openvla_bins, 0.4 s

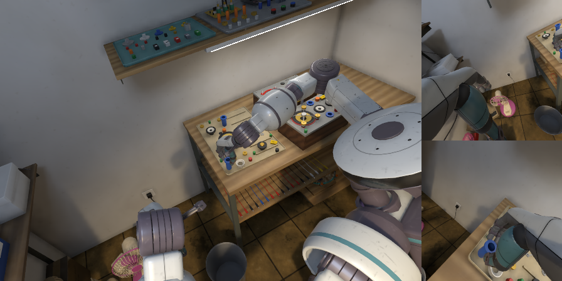R 83 88 1138, 16 71 69, -59 -49 64, 30, tips 22 32 153, 34 83 154, 9 82 154. L -128 271 694, 16 71 69, 69 43 -59, 119, tips 21 14 152, 30 -130 154, 6 -130 154. Base. Camera 944, -16 -71 -69

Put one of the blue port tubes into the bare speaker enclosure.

126 119 119 128 128 128 32 128 130 128 128 127 128 128 128 128 128 128 128 128 128 128 255 128 128 128 128 128 128 128 128 128 128 128 128
